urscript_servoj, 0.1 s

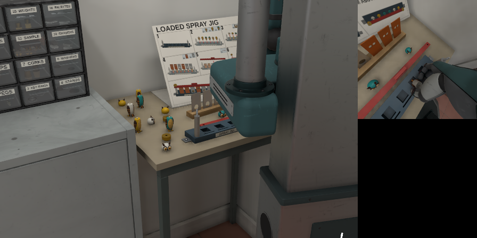R joints 10 40 138 -7 60, 388 -22 52, -8 55 -83, 35 -77 -54, 15, tips 16 42 122, 23 71 99, 5 72 105. Torso joints 720. Base. Camera -708 412 551, 90 -15 -42, -17 -98 -2
servoj([0.1797, 0.7022, 2.4090, -0.1172, 1.0544])
rq_move(216)
set_thumb([0.016, 0.042, 0.122])
set_index([0.023, 0.071, 0.099])
set_middle([0.005, 0.072, 0.105])
set_torso([0.720])
set_base([0.000, 0.000, 0.0000])

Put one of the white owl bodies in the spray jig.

servoj([0.1769, 0.7151, 2.3617, -0.0280, 1.0565])
rq_move(255)
set_thumb([0.017, 0.049, 0.119])
set_index([0.023, 0.069, 0.100])
set_base([0.000, 0.000, -0.0001])
